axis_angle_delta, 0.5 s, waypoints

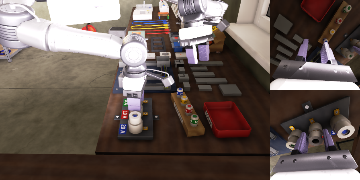R 542 76 64, 0 0 -100, 87 -50 0, 43. L 504 306 158, 32 5 -95, 15 -99 0, 37. Base. Camera 1066 -76 454, -81 23 -53, 30 95 -4

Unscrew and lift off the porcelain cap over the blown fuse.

right position: 0.0 0.0 0.0; rotation: 0.00 0.00 -1.00 38.0
left position: 0.0 0.0 0.0
base: 0.0 0.0 0.0
